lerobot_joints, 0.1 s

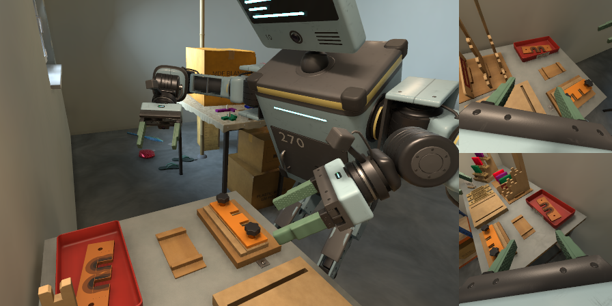R joints 119 76 -82 130 -92 43 7, 492 -209 192, 52 61 -60, 77 -64 1, 79. L joints 106 75 -67 131 -94 46 7, 492 209 195, 52 -61 -60, -76 -64 -1, 80. Torso joints 354. Base. Camera 800 417 453, -62 -68 -38, -75 66 4
{"right_j1.pos": 119.0, "right_j2.pos": 75.9, "right_j3.pos": -81.7, "right_j4.pos": 130.4, "right_j5.pos": -92.0, "right_j6.pos": 42.5, "right_j7.pos": 6.7, "right_grip.pos": 72, "left_j1.pos": 105.7, "left_j2.pos": 75.1, "left_j3.pos": -66.5, "left_j4.pos": 130.7, "left_j5.pos": -93.6, "left_j6.pos": 46.1, "left_j7.pos": 7.0, "left_grip.pos": 73, "t1.pos": 354.3, "forward.pos": 0.0, "left.pos": 0.0, "turn_left.pos": 0.0}

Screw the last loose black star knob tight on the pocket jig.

{"done": true}
